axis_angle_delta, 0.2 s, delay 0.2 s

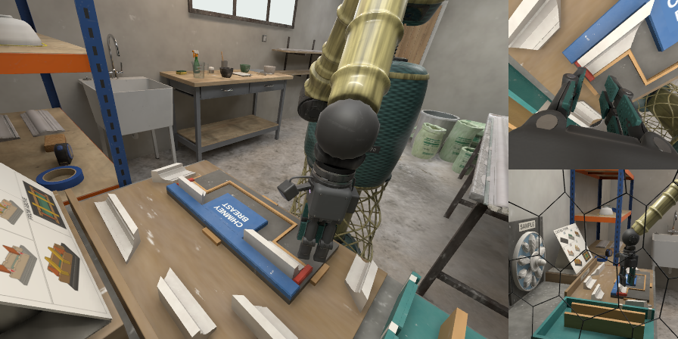R 706 -231 112, 1 -1 -100, -100 -4 -1, 36. Camera 1048 -313 447, -86 -11 -49, -18 98 8

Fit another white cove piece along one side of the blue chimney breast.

position: 0.4 8.1 -0.1; rotation: 0.01 0.00 1.00 39.8
